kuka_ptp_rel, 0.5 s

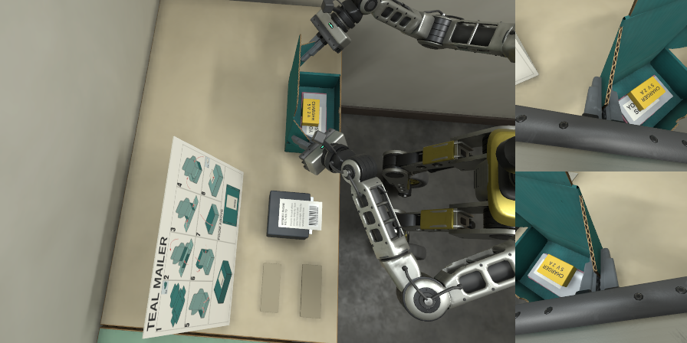R joints 38 31 -12 92 61 -73 -24, 599 -217 142, 61 52 -60, 65 -76 1, 2. L joints 73 35 -77 98 50 -48 33, 583 33 141, 64 -48 -60, -61 -79 -2, 2. Torso joints 364. Base. Camera 645 382 1011, 3 -27 -96, -99 -16 1

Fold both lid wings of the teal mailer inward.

R: PTP_REL {A1 -6.66, A2 -4.86, A3 -2.86, A4 14.54, A5 -29.72, A6 1.01, A7 30.69}
R: GRIP(0.4)
L: PTP_REL {A1 -3.40, A2 -9.57, A3 1.29, A4 3.67, A5 -24.35, A6 -23.22, A7 29.42}
L: GRIP(0.0)
